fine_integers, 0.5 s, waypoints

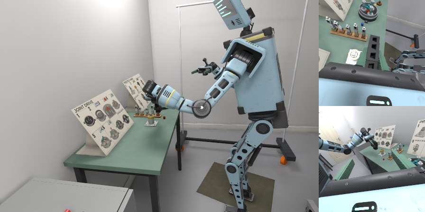R 405 -115 1097, 23 97 -7, 97 -23 -7, 110. L 515 350 977, 25 -72 -65, -94 -33 1, 27. Base. Camera -137 1327 1354, 52 -79 -33, -85 -53 -7
40514,-11540,109656,-14608,-10754,-12860,11000,51515,35008,97739,20237,-14254,9331,2687,0,0,0

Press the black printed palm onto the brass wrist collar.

40513,-11554,109598,-14616,-10748,-12853,11000,54440,35033,97368,20228,-14295,9344,0,-1,-1,0
